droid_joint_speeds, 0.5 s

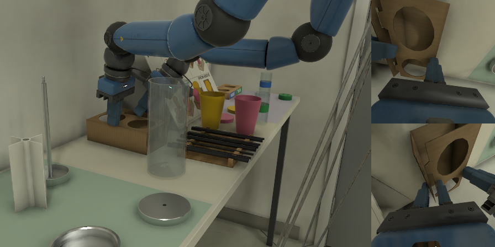R joints -7 9 80 18 -59 8, 592 -91 78, 47 32 -82, 1 93 37, 24. L joints -20 29 57 2 -73 20, 611 17 76, 20 -10 -97, 1 99 -10, 0. Torso joints 789. Base. Camera 30 747 362, 43 -85 -30, -89 -46 4

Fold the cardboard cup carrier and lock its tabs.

[-0.08, 0.01, 0.00, -0.18, -0.01, 0.10, 0.74, 0.00, 0.00, 0.00, 0.00, 0.00, 0.00, 1.00, 0.000, 0.000, 0.000, 0.000]
